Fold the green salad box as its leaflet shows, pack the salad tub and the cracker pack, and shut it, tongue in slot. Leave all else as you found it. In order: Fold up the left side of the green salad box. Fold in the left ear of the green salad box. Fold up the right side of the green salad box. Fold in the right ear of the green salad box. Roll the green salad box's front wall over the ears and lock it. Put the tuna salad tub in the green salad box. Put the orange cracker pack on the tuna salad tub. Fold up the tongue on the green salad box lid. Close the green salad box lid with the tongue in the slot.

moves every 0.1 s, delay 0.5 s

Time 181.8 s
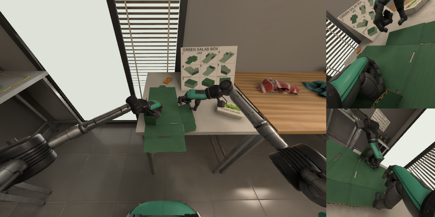C544 R529604358467594509410465526029t517518606i516579609m506543574r490540566l479539559e589576271 L489618355508599512445514418000t518463606i518441608m506456574r490460566l479461560e407571275 E500539

R501503505
R501502504
hold
L499516499t500508506
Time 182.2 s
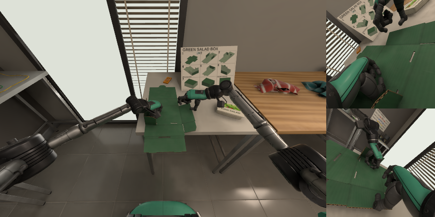C544 R529604358467594509410465526032t516515608i516579609m506543574r490540566l479539559e589576271 L489618355508599512445514418000t518464606i518441608m506456574r490460566l479461560e407571275 E500539

hold
R508504501499499499500
R521509501499498497500 Lt501508505
R526515501499497495500
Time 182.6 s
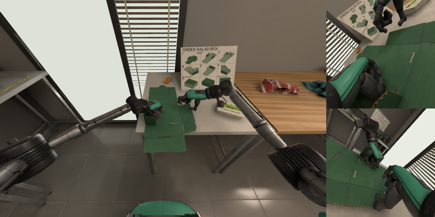C544 R529605358466594509410465526032t516515608i516579609m506543574r490540566l479539559e588576271 L489619355508599512445514417001t518464605i518441608m506456574r490460566l479461560e407571275 E500539

R520522501499497495500
R509526502498498496500 Lt501507505
R501526502
R495519502 Lt501506504
R491510501500500499500
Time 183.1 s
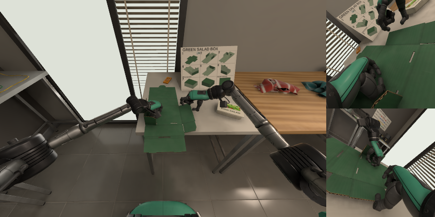C544 R535607358470595508408469524032t516515608i516579609m506543574r490540566l479539559e590575271 L490619355508599512445514417001t517465605i518441608m506456574r490460566l479461560e407571275 E500539

R489503502 Lt502505503
R488501501
R490501501
Lt502505503
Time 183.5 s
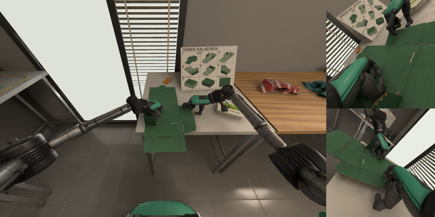C544 R537616358473596506407472523032t516515608i516579609m506543574r490540566l479539559e588576271 L490619355507599512445514417001t517465605i518441608m506456574r490460566l479461560e407571275 E500539

Lt502504502
R500501502 Li500501500
hold
R499497502501500503500 Lt502503502
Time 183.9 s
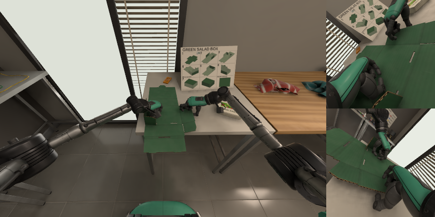C544 R533617357474596506406473523032t516515608i516579609m506543574r490540566l479539559e586577271 L490619355507599511445513417001t517465604i518441608m506456574r490460566l479461560e407571275 E500539

R497489502502501507500
R495484502503503511500
R494481502504505514500
R493482501504507515500e506510485 Lt502503502
R492482502505509515500
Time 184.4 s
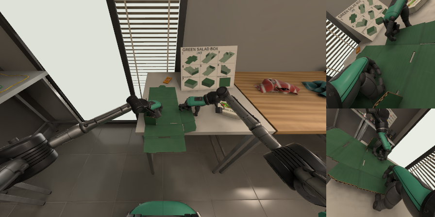C544 R532617357472596507407471523032t516515608i516579609m506543574r490540566l479539559e586577271 L490619355507599511445513417001t517465604i518441608m506456574r490460566l479461560e407571275 E500539

R490483502505511514500 L498516499
R487484502505513513500t500501499 Lt502502502
R484487502504515510500 L498516498
R481490503503517506500
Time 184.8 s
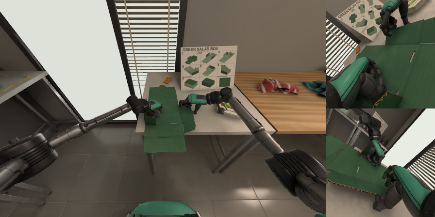C544 R529609358456589514415454527032t516514608i516579609m506543574r490540566l479539559e588580267 L490619355507599511445513417001t517465604i518442608m506456574r490460566l479461560e407571275 E500539

R478493504501518503500
R476498504500519501500t500502499
R476502504500519501500
R478505503501519501500 Lt502501502
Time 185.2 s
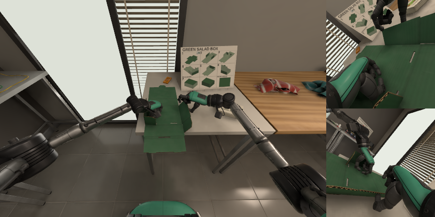C544 R524602359446579529430438537033t515514608i516579609m506543574r490540566l479539559e588586259 L489619355507599511445513417001t517466604i518442608m506456574r490460566l479461560e407571275 E500539

R480506503500519500500 Li500500501
R482508503499519499500
R485509505498519498500t502500500
R487510505498519498500e446523483
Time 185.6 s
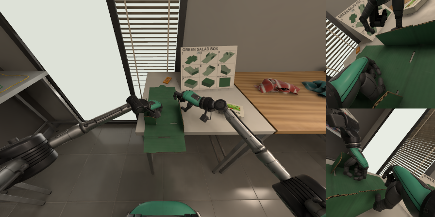C544 R517601360452577541442437551032t515515608i516579609m506543574r490540566l479539559e589588255 L490619355507599511445513417001t517465604i518442608m506456574r490460566l479461560e407571275 E500539

R491508504498515499500e459515487
R495506503499508499500t502499501 Lt502501502
Rt504499501
Rt505498501
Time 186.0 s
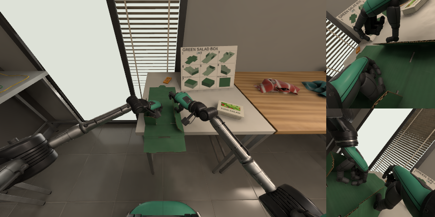C544 R509602361465578553458437565031t514516607i516579609m506543574r490540566l479539559e575598248 L490619355507599511445514418001t517465604i518441608m506456574r490460566l479461560e407571275 E500539

hold
R496507502t505498501 Lt502501502
R495510502e499500499
R493512502t506498502e501499500
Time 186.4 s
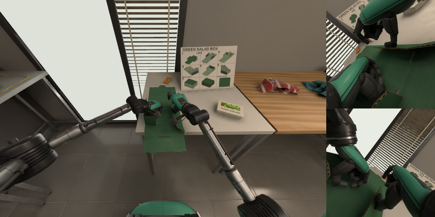C544 R507603362473578556466438571031t513516607i516579609m506543574r490540566l479539559e565602245 L489619355507599512445514417001t517464604i518441608m506456574r490460566l479461560e407571275 E500539

R492513502e501499501
R492514502t507498502
R491516502e499501500
R491516502t508497502e499501500 L499517500
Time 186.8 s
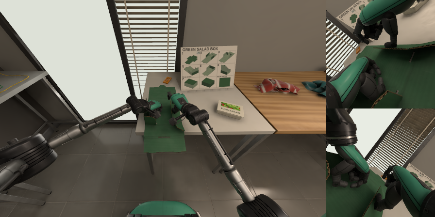C544 R507603362473578556466438571031t514515607i516579609m506543574r490540566l479539559e565602245 L489619355508599512445514417001t517464604i518441608m506456574r490460566l479461560e407571275 E500539

Rt509496502 Li499502501
Rt511495502
hold
R493515503t512495503
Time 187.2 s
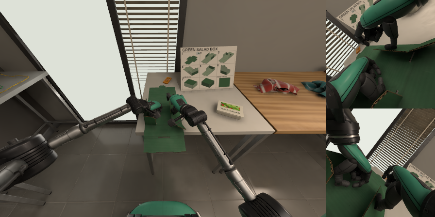C544 R506605362473578556466438570030t513516607i516579609m506543574r490540566l479539559e566601247 L489619355507599512445514417001t517464604i518441608m506456574r490460566l479461560e407571275 E500539

Rt513495503 Lt503501503
Rt514494503
R493514503t515494502
R494512503
R495510503t515493502
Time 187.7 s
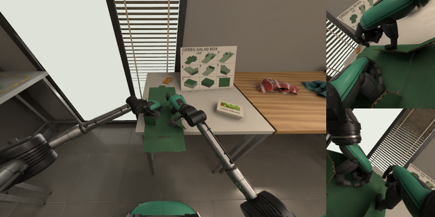C544 R506605362474579556465438570030t512517607i516579609m506543574r490540566l479539559e567601247 L489619355508599512445514417000t517464604i518441608m506456574r490460566l479461560e407571276 E500539

R495509502t515493502
R494510502 Lt503501503
R493513501t514494501 Li500501501
R492516501
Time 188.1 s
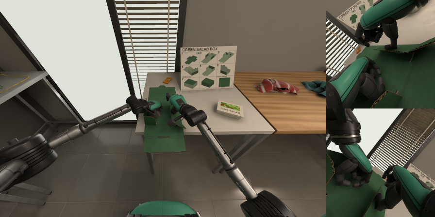C544 R506605362474579556465438570030t514516607i516579609m506543574r490540566l479539559e568601248 L489619355508599512445514418000t517464604i518441608m506456574r490460566l479461560e407571275 E500539

R491518501 Lt503500504
R490520501
R490521501t513494501
R490522502 Lt503501504
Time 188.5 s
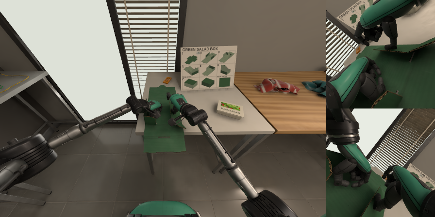C544 R506605363474578556465438570032t516515608i516579609m506543574r490540566l479539559e568600248 L489619355508599512445514418000t517464604i518441608m506456574r490460566l479461560e407571275 E500539

R489523502t512493501 L499517500
Rt512492502
Lt503502504
Rt513491502
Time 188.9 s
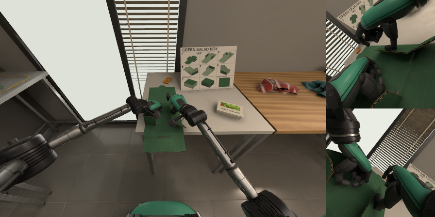C544 R506605363474578556465438570030t516516608i516579609m506543574r490540566l479539559e568601248 L489619356508599512445514417000t517464604i518441608m506456574r490460566l479461560e407571276 E500539

Rt513490502
hold
Rt513489502 Lt503503505
hold
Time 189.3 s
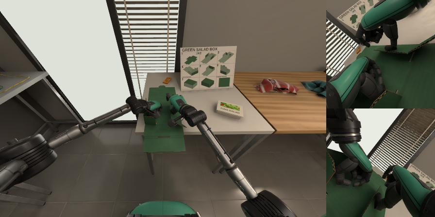C544 R506606363474579556465438570029t514517608i516579609m506543574r490540566l479539559e567601248 L489619356508599512445514417000t517463604i518441608m506456574r490460566l479461560e407571276 E500539

Rt514488502
Rt514488501
R492521503 Lt504504505
R494518503 Li500502500
R495516503 Lt504505505
R496514503t513488500
hold
R494518502t511489499
R493521501 Lt503506505i499500500
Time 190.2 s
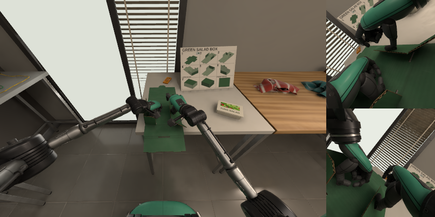C544 R506605363474579556465438570030t514516609i516579609m506543574r490540566l479539559e567601248 L489619355508599512445515418000t517463605i518441608m506456574r490460566l479461560e407571276 E500539

R492524501t510490498 Li500499500
R492526501t509490498
R492527501t509490498 Lt503506506
R492526502t508489498 Li499499501
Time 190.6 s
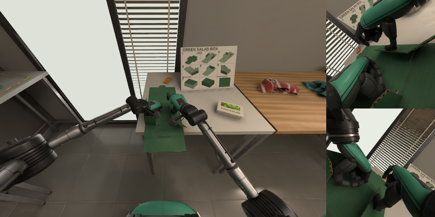C544 R506605363473578556465438570032t516514609i516579609m506543574r490540566l479539559e568600248 L489619355508599512445514418000t518463605i518443608m506456574r490460566l479461560e407571275 E500539

R495518502 Lt502507506
Rt505494498
Lt502508507
hold
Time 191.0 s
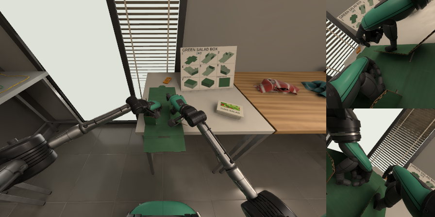C544 R505608362473579556465438571034t518512609i516579609m506543574r490540566l479539559e567601247 L489619355508599512445514418000t518463604i519442608m506456574r490460566l479461560e407571275 E500539

Rt505494498 Li499498501
Lt502509507
hold
Rt505494498
Lt502509507
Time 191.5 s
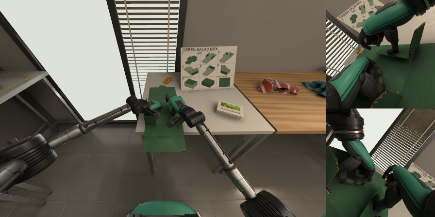C544 R505608363473579555465439571034t517512608i516579609m506543574r490540566l479539559e567601248 L489619355508599512445514418000t518463605i518441608m506456574r490460566l479461560e407571275 E500539

hold
hold
Rt505494498 Lt502510506
hold
hold
Li500500499
Lt503508505i500501499
hold
Rt504494499 Lt503508504
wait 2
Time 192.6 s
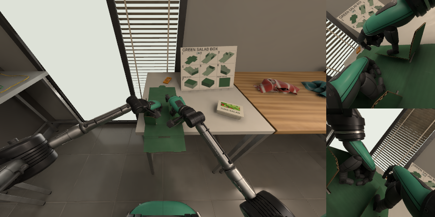C544 R505608362473579555465439571034t516512608i516579609m506543574r490540566l479539559e567601247 L489619355507599512445514417001t517465605i518441608m506456574r490460566l479461560e407571276 E500539

Lt503507503
hold
Lt503506503
hold
Lt503505502
hold
Lt503505501
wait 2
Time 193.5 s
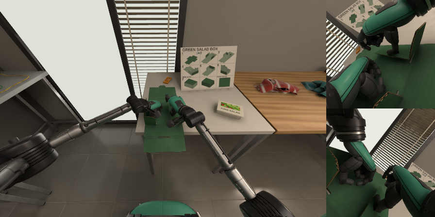C544 R505608362473579555465439571034t516512608i516579609m506543574r490540566l479539559e567601247 L489619355507599511445513418001t518465603i518441608m506456574r490460566l479461560e407571276 E500539

hold
R501512502500497501500t504493499
R508503501500490501500 Lt503506502
R519496501502485502500
R528490500503483503500
R539490498504487503500t500498499 Lt502506503
R546492497503493503500t499499499 Lt502506503
R548495493502501503500t497505499 Lt501506503
R546495489501508502500t497508499
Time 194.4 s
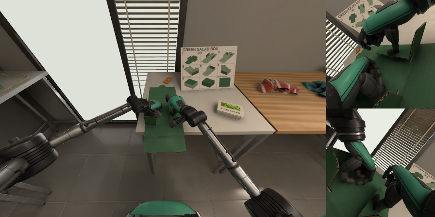C544 R507607361468579552459439568038t519509609i516579609m506543574r490540566l479539559e581595251 L490619355507599511445513418001t518465602i518441608m506456574r490460566l479461560e408571275 E500539

R537498486500510500500 Lt501506503
R522500492499508499500
R508502499 Lt502507503
hold
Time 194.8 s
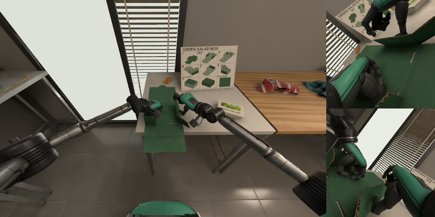C544 R519602360458575551453434558040t519506609i516579609m506543574r490540566l479539559e600579254 L489619355507599511445513417002t518466602i518441608m506456574r490460566l479461560e408571275 E500539

Rt500501500
Lt502507503
hold
hold
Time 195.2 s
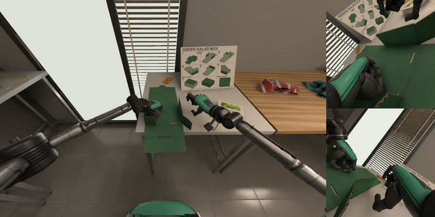C544 R534600356462574556460432562033t516514608i516579609m506543574r490540566l479539559e605580242 L490619355507599511445513417002t517466602i518441608m506456574r490460566l479461560e408571276 E500539

R499502501
hold
hold
R500501501
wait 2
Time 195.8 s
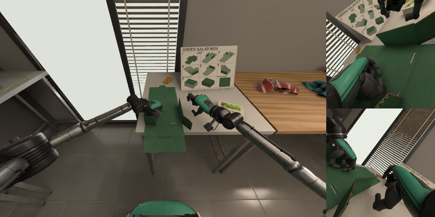C544 R535601356463574556461433563032t516515608i516579609m506543574r490540566l479539559e605581242 L490619355507599511445513417002t518466602i518441608m506456574r490460566l479461560e408571275 E500539

hold
hold
hold
hold
hold
hold
hold
hold
hold
hold
hold
hold
Lt503507503
hold
hold
Lt503507504
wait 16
R499499496500501500500t499498502i499501502
R500497491501503500500t499493510i499507511
R500496488501504500500t500490514i500512516
R501496489500504499500t498485513i500512512
R501497489500504499500t499483506i501514504
R500498489500504499500t503484501i500512500
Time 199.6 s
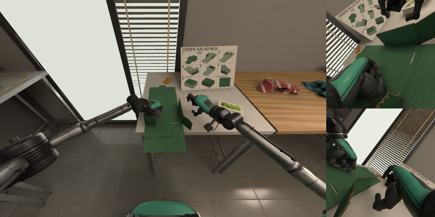C544 R535601355463574556461433563032t516515608i515580609m506543574r490540566l479539559e605582241 L490619355507599511445513417003t518466602i518441608m506456574r490460566l479461560e408571275 E500539

R495504487500504500500t502491499i501509499
R490509485t500495499i500504499
R486513483500502500500 Lt502507503
R484513482500502500500t499499500
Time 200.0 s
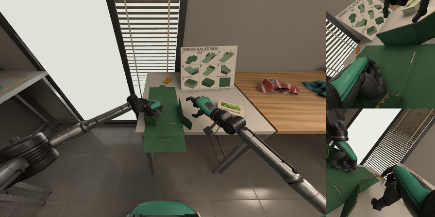C544 R535599350467574559464433565057t514498624i515596625m506543574r490540566l479539559e601587233 L490619355507599511445513417003t518466602i518441608m506456574r490460566l479461560e408571275 E500539

R482510482500504500500
R479505483500505500500
R476502489500506500500
R474501495499506499500
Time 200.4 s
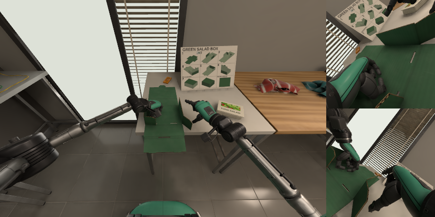C544 R532601343469574560466433566071t515487623i515604624m506543574r490540566l479539559e594593225 L490619355507599511445513417002t518466602i518441608m506456574r490460566l479461560e408571275 E500539

R473500504499507500500
R475499511500508500500e450511503
R479499519500508500500e458508511
R484498523500509500500e466505517
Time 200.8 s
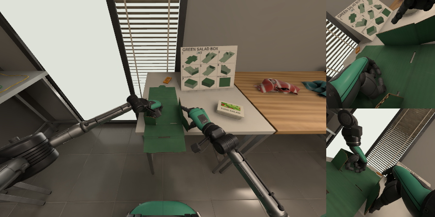C544 R523604336473574562471432568071t515488623i515603625m506543574r490540566l479539559e580601216 L490619355507599511445513417003t518466602i518441608m506456574r490460566l479461560e408571275 E500539

R491496526500509500500t501502501e471503520
R497494527500509500500t501503501e477501521
R503493527500509500500e485500522
R508493525500509500500t501504501e494499522
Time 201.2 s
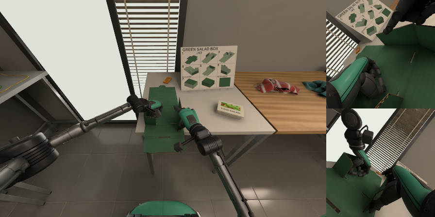C544 R515604338479574564476433570072t514487622i515603625m506543574r490540566l479539559e564605215 L490619355507599511445513417002t518466602i518441608m506456574r490460566l479461560e408571275 E500539

R513496522500508500500e501499519
R516498519500507500500e506499515
R516501514500506500500t499503501e511499512
R514501511500504500500e514499510
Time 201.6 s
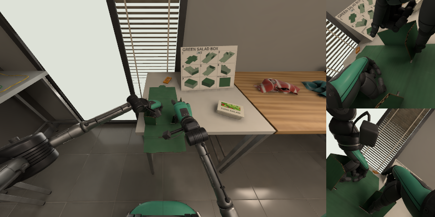C544 R512602348487574566485433573072t515486622i515603625m506543574r490540566l479539559e552606223 L490619355507599511445513417002t518466602i518441608m506456574r490460566l479461560e408571275 E500539

R509501507500502500500t498502501e510499505
Re504499502
R500501501t497501500
Rt497500500
